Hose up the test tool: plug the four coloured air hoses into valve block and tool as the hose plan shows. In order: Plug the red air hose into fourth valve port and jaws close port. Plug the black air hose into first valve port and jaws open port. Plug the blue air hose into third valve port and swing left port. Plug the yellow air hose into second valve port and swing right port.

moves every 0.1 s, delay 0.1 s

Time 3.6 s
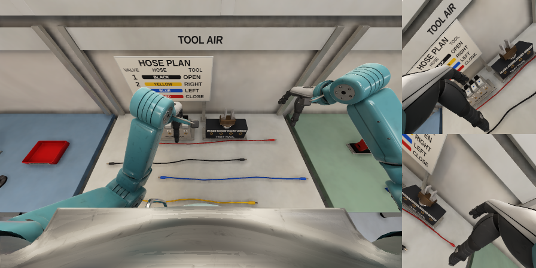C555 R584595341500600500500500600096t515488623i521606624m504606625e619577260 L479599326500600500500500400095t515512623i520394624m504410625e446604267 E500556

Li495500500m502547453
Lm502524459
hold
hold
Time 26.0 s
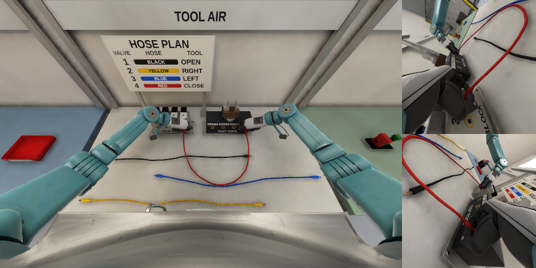C556 R559646356489594531401488500000t519536605i518558609m506545562e597586276 L478646356510594532401512497000t519463605i518441609m506455563e419591279 E500556

Rt501516491i504483488 Lt501485491i504517489
Rm500500501 Li504518488
Lm500500501
hold
Li504517488
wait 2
R500500499t501508496i502491495 L500500499t501492496i502510495
R500500501t500501500i500499500 L500500500t500500501i500501500
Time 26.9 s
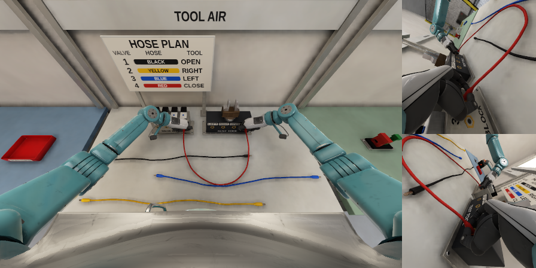C556 R559646356489594531401488500000t519536605i518558608m506545563e596586277 L478646356510594532401512497000t519463605i518441609m506455563e419591279 E500555

Rt500499500i500501500 L500500500t500501500i500499500
R500499500t500498500i500501500 L500499500t500501500i500499500
R500490498500502500500t500498499i500501499 L500489498t500502500i500499499
R500480495500505500500t500497500i500502499e518496488 L497479495500498500500t500503501i500498499
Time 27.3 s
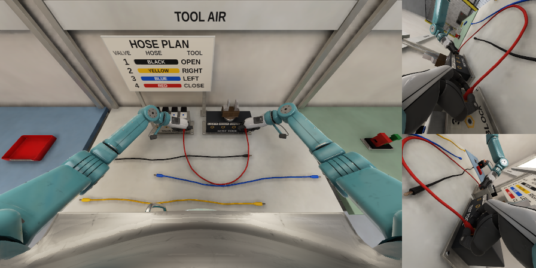C556 R559645357489594531401488500004t519534606i518560609m506545563e597586276 L478645356510594532401512497003t519465606i518439609m506455563e418591280 E500556

R498475489500510500500t499494501i499506499m500499504 L484477489499492500500t499506500i499494499m500501504
R496478485499514500500t498496501m500499506 L470483485499486500500i500495499m500501506
R494487485499516500500m500500506 L461491485499483500500m500500506
R494494487499517500500i500501500m500500506 L458497486498482500500m500500506
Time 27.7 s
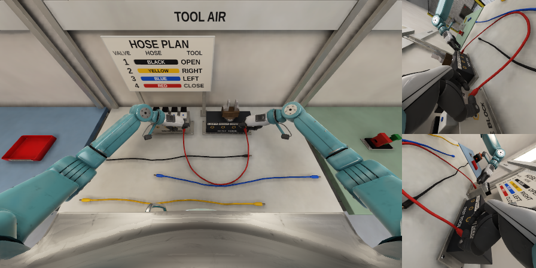C555 R558636352495595532402489516011t518529606i517566608m506544567e607585268 L469637352505595532402511483011t519471606i518434608m506456567e406591271 E500556

R494500487499517500500m500500505 L458499486498482501500t499501500m500501505
R494501487499517500500t500499501m500499504 L458499486498482501500m500501504
R493502487498518500500 L457500485498482501500
R493502487498518500500t500499500 L457500486499482500500
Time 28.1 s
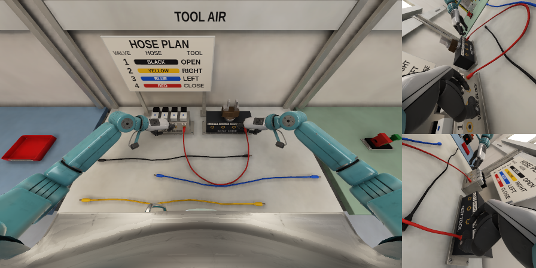C555 R556636347503595531409490540011t517529606i517566608m506544573e610587261 L451636345496596529410510457011t518472606i518434608m506457573e394590259 E500556

R493502487499517500500m500500501 L457500486499482501500i500501500m500500501
R494502487499517500500 L457501486498482501500
R494502488499518500500 L458502485498482501500e486495472
R494502488499518500500 L458504485498481501500
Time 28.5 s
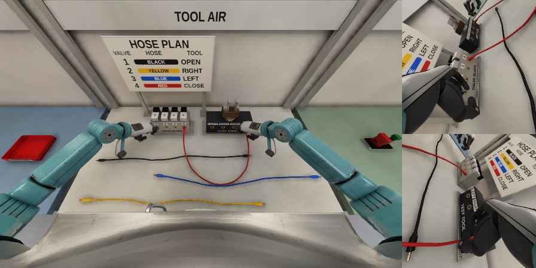C555 R554637341510596527422491562012t518528606i517566608m506543574e607592254 L432636339488596525425508435011t518472606i518435608m506457574e387587247 E500556

R494502488499518500500 L458506485498481501500
R495502488499517499500 L458507486499482501500
R494502488499517499500 L458509486499482501500
R494501488499518499500 L458510485498482501500
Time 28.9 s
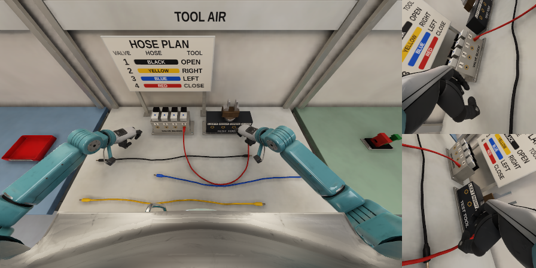C555 R551637336517596522441492580012t518528606i517566608m506543574e600600248 L414639332481596519445506417011t518472606i518435608m506457574e383585236 E500556

R494502488499518499500 L458511485498482501500
R494502488499517499500 L458511485498482501500
R494502488499517500500 L459511485498482501500
R495502488499517500500 L459510485499481501500
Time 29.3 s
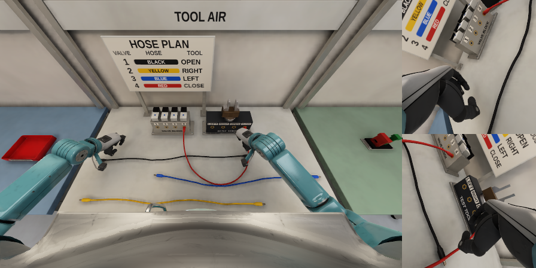C555 R549638330522596516463493593012t518528606i517566608m506543574e590606243 L396643326477597511469503405011t518472606i518435608m506457574e382584228 E500556

R495502488499517499500 L458511485499481501500
R494502488499517499500 L460510486498482501500
R495501490499514499500 L466508488498485501500
R496501493499510500500 L475507491499489501500
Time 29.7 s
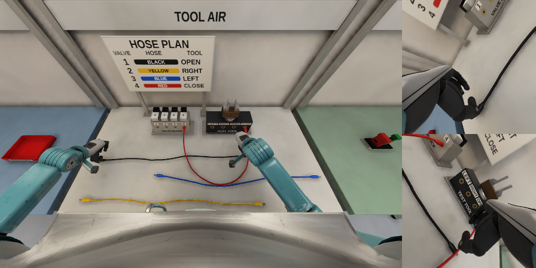C555 R547639324526596508489495599012t518528606i517566608m506543574e580609240 L377648318474597501497500400011t518472606i518435608m506457574e384586223 E500556

R498501496499506500500 L486504495
L495501498500498501500
hold
hold
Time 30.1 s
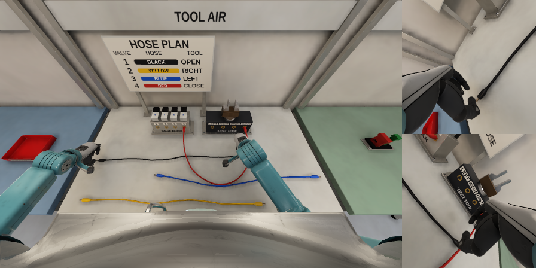C555 R546639323526596505495496600012t518528606i517566608m506543574e577610239 L374649317473596500503500400011t518472606i518435608m506457574e385586222 E500556

hold
hold
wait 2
L506512501
L511523501500501500500
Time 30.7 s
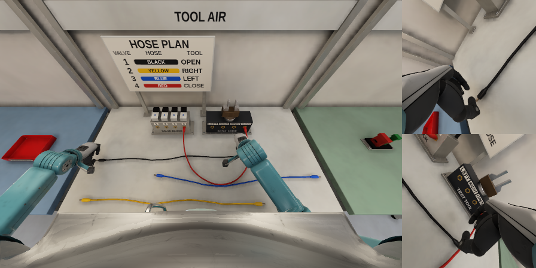C555 R546639323526596505495496600012t518528606i517566608m506543574e577610239 L375652317473596500502500400011t518472606i518435608m506457574e385587223 E500556

L510523501
L505516500
L502512500
L501510500
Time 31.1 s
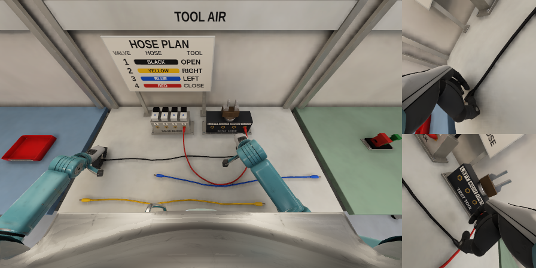C555 R546639323526596505495496600012t518528606i517566608m506543574e577610239 L377659317473596500501500400011t518472606i518435608m506457574e389591224 E500556

L500506500
L500503499499500500500
Li499499501
hold
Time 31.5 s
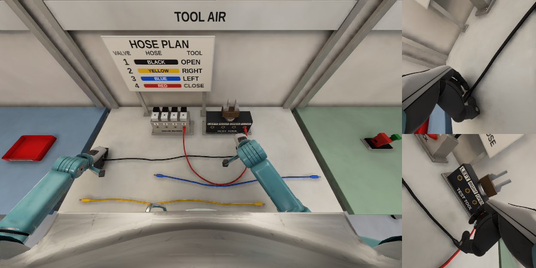C555 R546639323526596505495496600012t518528606i517566608m506543574e577610239 L377660318473596500501500400011t518472606i518435607m506457574e390592224 E500556

Li499498502
Lt500496500i500503501
Li500504501
hold
Lt500497501i500504501
Li500504501
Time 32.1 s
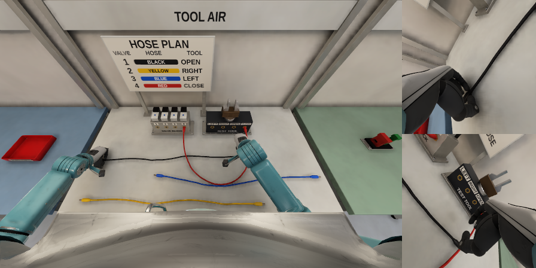C555 R546639323526596505495496600012t518528606i517566608m506543574e577610239 L377660318473596500501500400005t518468606i518439607m506457574e390592224 E500556

Lt500498500i500504501
Lt500502500i500500501
Lt501495497i501505497m500500499
Lt501488493i502511493m500500497
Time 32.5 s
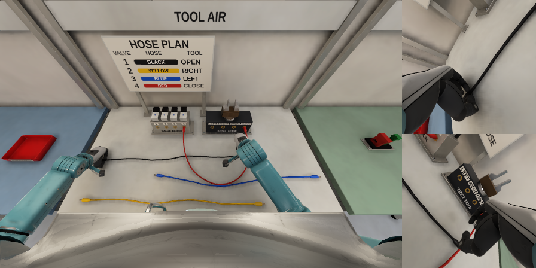C555 R546639323526596505495496600012t518528606i517566608m506543574e577610239 L377659318473596500501500400004t517468606i518441607m506457574e390592224 E500556

Lt502483491i503515491
Lm500500497
Lt502485493i503515492m500500497
Li503515492m500500497
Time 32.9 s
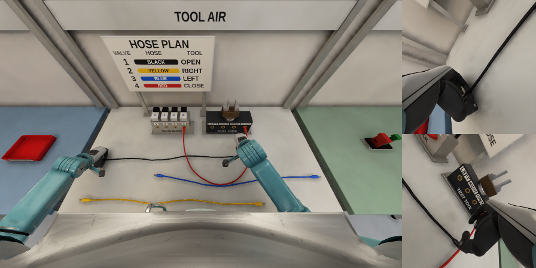C555 R546639323526596505495496600012t518528606i517566608m506543574e577610239 L377660318473596500501500400000t518464604i519442606m507457570e390592225 E500556

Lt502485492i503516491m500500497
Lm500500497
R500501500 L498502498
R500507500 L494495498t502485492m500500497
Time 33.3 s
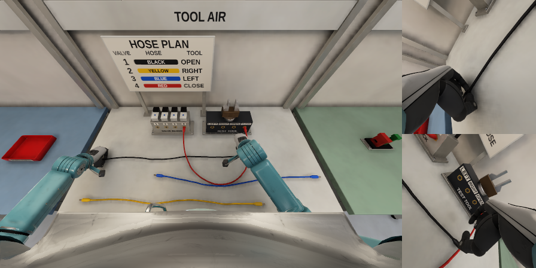C555 R546639323526596505495496600012t518528606i517566608m506543574e577610239 L377660318473596500501500400000t518463604i519443607m507456567e389592224 E500556

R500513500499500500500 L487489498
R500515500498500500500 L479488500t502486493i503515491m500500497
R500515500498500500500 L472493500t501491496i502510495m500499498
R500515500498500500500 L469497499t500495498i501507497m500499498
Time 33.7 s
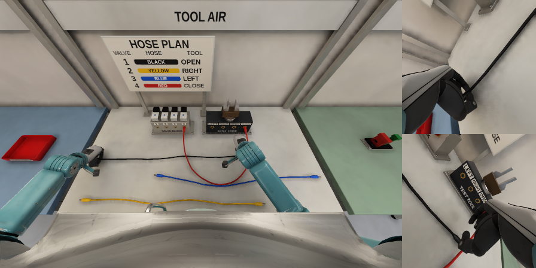C555 R547644323526596504495498600012t518528606i517566608m506543574e577610239 L371656317473596499501500400000t518462604i519445606m507456564e385587225 E500556

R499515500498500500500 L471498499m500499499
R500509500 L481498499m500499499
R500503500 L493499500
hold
